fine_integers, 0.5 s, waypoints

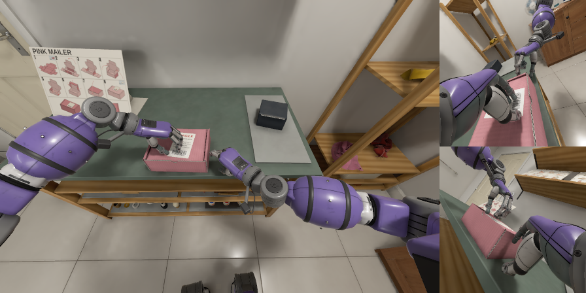R 469 -44 799, 55 39 -74, 61 43 67, 32, tips 15 15 125, 15 79 125, 6 43 74, -10 40 66. L 512 106 845, -4 -19 -98, -12 97 -19, 24, tips 15 -28 125, 21 -66 125, 4 -66 125, -12 -67 122. Base. Head -9 52. Camera 172 -11 1267, 61 -9 -78, -15 -99 0
46921,-4415,79891,12237,23609,9120,3185,1510,1456,12472,1523,7948,12528,632,4334,7386,-985,4000,6592,51213,10642,84465,1848,-30715,2951,2358,1519,-2781,12478,2106,-6629,12550,388,-6648,12539,-1250,-6708,12172,0,0,0,-1494,9015

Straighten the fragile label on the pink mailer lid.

47010,-4436,79907,12257,23614,9117,3179,1516,1476,12466,1526,7950,12527,623,4359,7379,-984,4006,6576,50831,9411,83555,1812,-30642,2994,1506,1683,-2825,12393,2104,-6646,12553,385,-6632,12533,-1252,-6704,12175,9,-27,1,-1492,9015
